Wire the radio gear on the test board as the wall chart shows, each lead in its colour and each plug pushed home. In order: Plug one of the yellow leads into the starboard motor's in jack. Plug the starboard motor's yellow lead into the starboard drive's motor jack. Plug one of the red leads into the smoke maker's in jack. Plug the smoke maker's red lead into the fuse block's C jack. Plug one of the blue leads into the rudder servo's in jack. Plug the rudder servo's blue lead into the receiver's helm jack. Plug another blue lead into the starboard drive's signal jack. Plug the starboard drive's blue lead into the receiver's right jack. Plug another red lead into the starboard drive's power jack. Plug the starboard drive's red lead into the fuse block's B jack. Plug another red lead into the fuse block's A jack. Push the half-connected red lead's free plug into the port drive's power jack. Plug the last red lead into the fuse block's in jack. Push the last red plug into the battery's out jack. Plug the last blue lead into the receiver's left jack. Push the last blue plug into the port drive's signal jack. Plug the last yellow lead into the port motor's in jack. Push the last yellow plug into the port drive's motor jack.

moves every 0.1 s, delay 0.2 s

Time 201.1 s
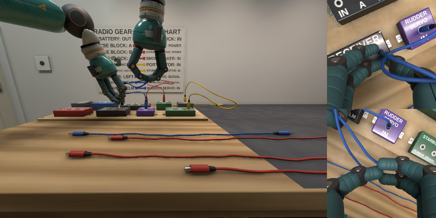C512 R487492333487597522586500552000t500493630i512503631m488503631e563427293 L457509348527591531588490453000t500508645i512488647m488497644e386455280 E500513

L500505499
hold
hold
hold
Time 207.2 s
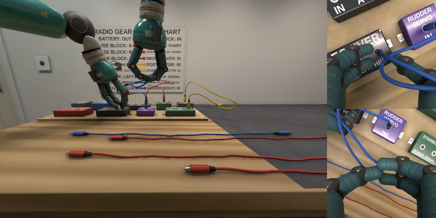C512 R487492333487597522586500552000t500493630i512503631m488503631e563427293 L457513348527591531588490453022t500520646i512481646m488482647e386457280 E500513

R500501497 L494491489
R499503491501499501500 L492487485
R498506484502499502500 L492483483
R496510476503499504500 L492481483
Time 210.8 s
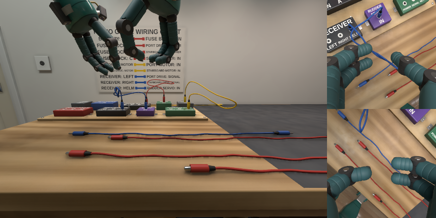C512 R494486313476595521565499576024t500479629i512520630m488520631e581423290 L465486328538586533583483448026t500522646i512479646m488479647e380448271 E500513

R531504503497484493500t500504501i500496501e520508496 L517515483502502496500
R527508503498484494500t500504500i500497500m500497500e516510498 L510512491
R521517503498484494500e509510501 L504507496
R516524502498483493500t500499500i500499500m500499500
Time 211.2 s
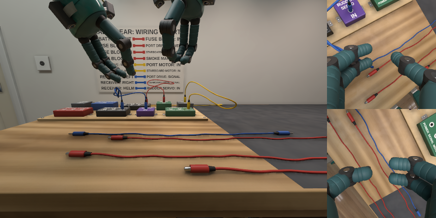C512 R507483310481597513545497589020t500480629i512517630m488516630e589423283 L475489314546582534580479443026t500522646i512479646m488479647e378446269 E500513

R511529501498483493500t500501499i500498499m500498499 L500501500
R509533501498484493500t500502500i500499500m500499500
R508534501498484493500t500501500
R508533501498484494500t500503499i500497499m500498499
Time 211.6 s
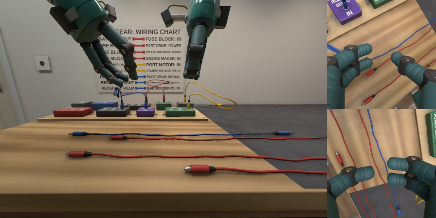C512 R514493311488599506520496598016t500482629i512515630m488515630e592429285 L476491313546582534579479443026t500522646i512479646m488479647e379447269 E500513

R508532501498484494500t500501500i500500501m500501500
R507531501498485494500
R504519501498491496500i500501501m500501501e494506505
R501506500
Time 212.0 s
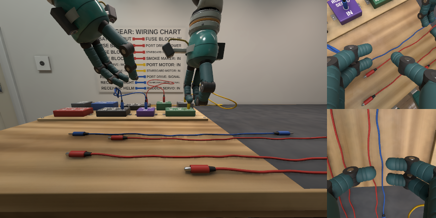C512 R518508312497600501495499600011t500485629i512513630m488513630e590436289 L476491313546582534579479443026t500522646i512479646m488479647e379447269 E500513

hold
hold
R501510500501501501500
R501521500
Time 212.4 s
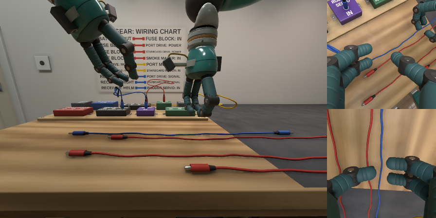C512 R521516316500600499487501599012t500485629i512514631m488514631e590441295 L477494317546582534580479443026t500522646i512479646m488479647e380450273 E500513

R500524499
R499520499501501500500
R500516500
R500512500500500500500
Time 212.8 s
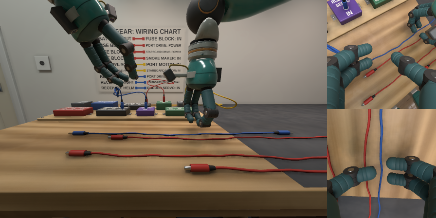C512 R521522316500600500488500599012t500485629i512514631m488514631e590444296 L477494317546582534580479443026t500522646i512479646m488479647e380450273 E500513

R500509500
R500506500
R500503500
Ri500501500
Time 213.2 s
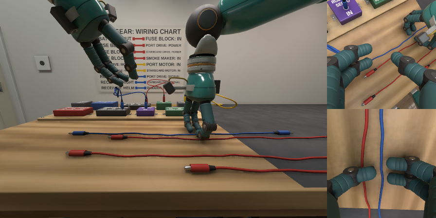C512 R521529316500600501488499599012t500485629i512514631m488514631e589447297 L477494317546582534580479443026t500522646i512479646m488479647e380450273 E500513

Rt500500501
hold
Rt500504500i500496500m500496500
Rt500505500m500495500
Ri500495500m500495500
Rt500504500i500495500m500495500
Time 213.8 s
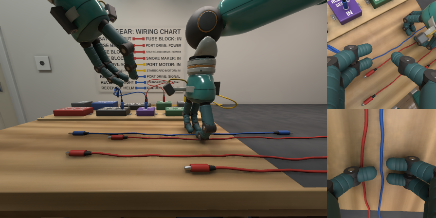C512 R521529315500600501488499599010t500486629i512513630m488513631e589448297 L477494317546582534580479443026t500522646i512479646m488479647e380450273 E500513

Rt500503500i500495500m500495500
Rt500503500i500495500m500495500
Rt500503500i500495500m500495500
Rt500504500i500495500m500495500
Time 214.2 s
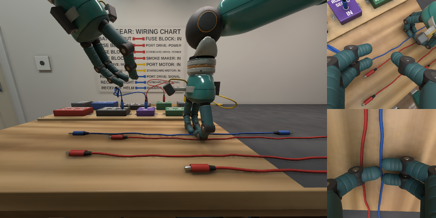C512 R521529316500600501488499599000t500490629i512508630m488508630e589448297 L477494317546582534580479443026t500522646i512479646m488479647e380450273 E500513

Ri500495500m500495500
Rt500499500i500495500m500495500
Rt500502498i500498498m500498498
Rt500505497i500497497m500496497
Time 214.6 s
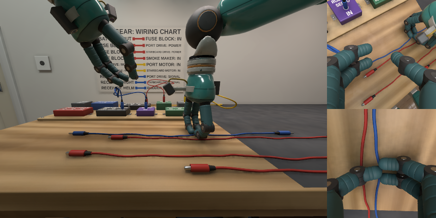C512 R521529316500600501488499599000t500492630i512504631m488504632e589448297 L477494317546582534580479443026t500522646i512479646m488479647e380450273 E500513

Rt500507497i500496497m500496497
R501498500t500506497i500496498
R501493500
R500486501
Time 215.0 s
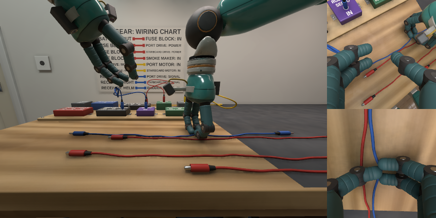C512 R521529316500600501488499599000t500492630i512504631m488504631e589448297 L477494317546582534580479443026t500522646i512479646m488479647e380450273 E500513

R500481500e503487495
R500472500503502502500e505483492
R499464501507503504500e511480488
R500458501508504505500e514479485
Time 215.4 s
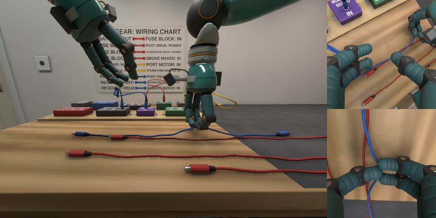C512 R520521312500600501489499599000t500493630i512504631m488503631e588441292 L476491313546582534579479443026t500522646i512479646m488479647e379447269 E500513

R500453502508504505500e513476483
R500454502507504505500
R499454502508504505500
R500453502508505504500
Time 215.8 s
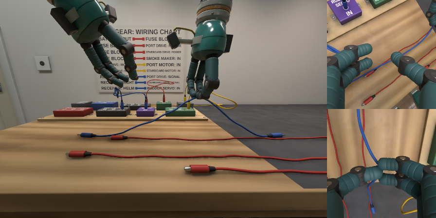C512 R519503312493599512495487599000t500493629i512503631m488503631e594432285 L476491313546582534579479443026t500522646i512479646m488479647e379447269 E500513

R500453501508505504500
R499454502508504505500
R499454502508504505500e506483484
R500455502508504505500e504483484
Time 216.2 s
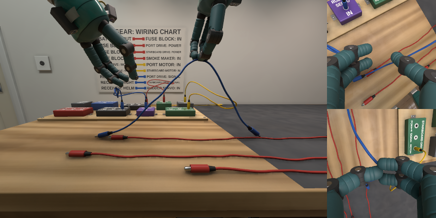C512 R519479313486595527504474596000t500493629i512503631m488503631e598424279 L476491313546582534579479443026t500522646i512479646m488479647e379447269 E500513

R499460502507504504500
R499468503505502503500
R499475503502501501500
R499480504
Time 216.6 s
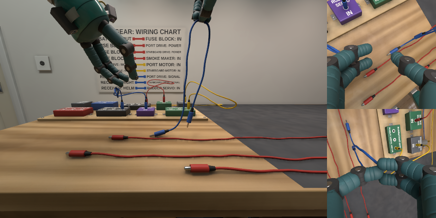C512 R519462314482591537511464593000t500493629i512503630m488503631e600418273 L476491313546582534579479443026t500522646i512479646m488479647e379447270 E500513

R498483503
R499485504
R499486504
R498489506
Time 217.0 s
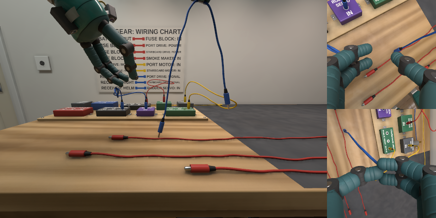C512 R520455320481590539512463592000t500493629i512503630m488503631e600419276 L477494317546582534580479443026t500522646i512479646m488479647e380450273 E500513

R497493508
R497497509
R497500510
R497501511
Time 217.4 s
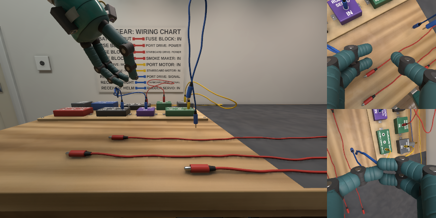C512 R519451323481590539512463592000t500493629i512503630m488503631e598418277 L477494317546582534580479443026t500522646i512479646m488479647e380450273 E500513

R496501511e494498503
R496500511
R496500511
R497501511 L501501500
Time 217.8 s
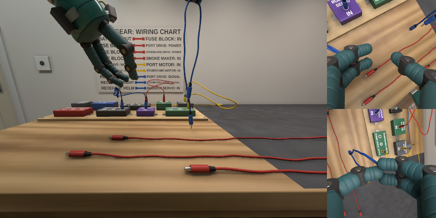C512 R516448323482590539512463592000t500493629i512503630m488503631e593414274 L476491313546582534579479443026t500522646i512479646m488479647e379447269 E500513

R497501510 L502502500
R497502508 L504505500
R497504505 L506507501
R497505503 L507508501500500499500
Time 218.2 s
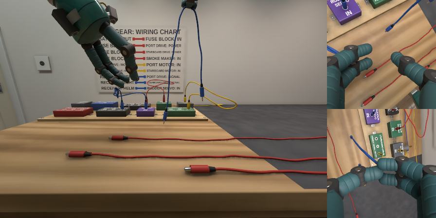C512 R515448328482590539512463592000t500493629i512503630m488503631e591415276 L476491313546582534579479443026t500522646i512479646m488479647e379447270 E500513

R497507501 L507509501
R496507500 L507509501
R495506499 L507509501
R493505499 L507509501
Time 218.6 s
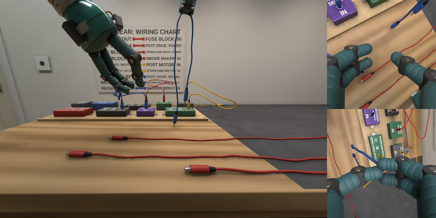C512 R513451329482590539512463592000t500493629i512503630m488503631e590416278 L480495314547582534579478443026t500522646i512479646m488479647e381449272 E500513

R491503500 L508509501
R489502500 L508509501
R487502499 L507509501500501500500
R487502499 L507509501
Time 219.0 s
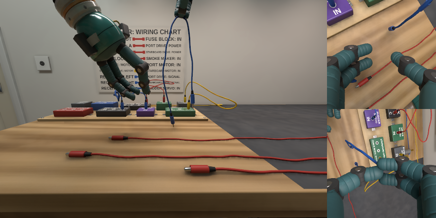C512 R510453329482590539512463592000t500493629i512503630m488503631e588416279 L483500314547582534579478443026t500522646i512479646m488479647e383451276 E500513

R488501500 L507509500
R493500500 L504505500
hold
R500500499 L500500500
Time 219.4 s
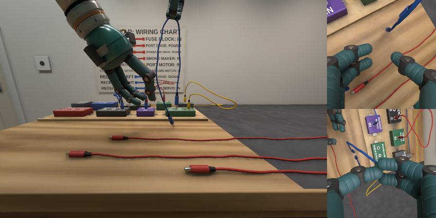C512 R505453329482590539512463592000t500493629i512503630m488503631e583416281 L486503314547582533579478442026t500522646i512479646m488479647e386454279 E500513

hold
hold
hold
hold
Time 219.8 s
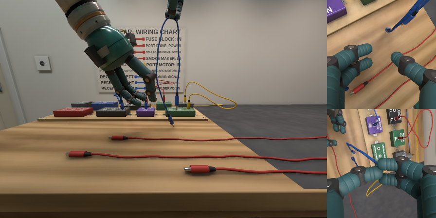C512 R504453329482590539512463592000t500493629i512503630m488503631e583415281 L486503314547582533579478442026t500522646i512479646m488479647e386454279 E500513

hold
hold
hold
hold
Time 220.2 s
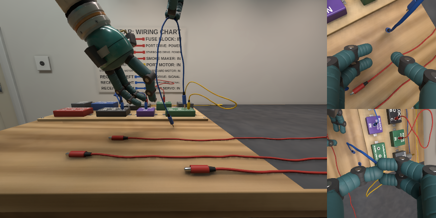C512 R504453329482590539512463592000t500493629i512503630m488503631e583415281 L486503314547582533579478442026t500522646i512479646m488479647e386454279 E500513

hold
hold
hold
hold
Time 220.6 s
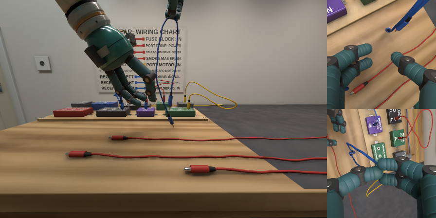C512 R504453329482590539512463592000t500493629i512503630m488503631e583415281 L486503314547582533579478442026t500522646i512479646m488479647e386454279 E500513

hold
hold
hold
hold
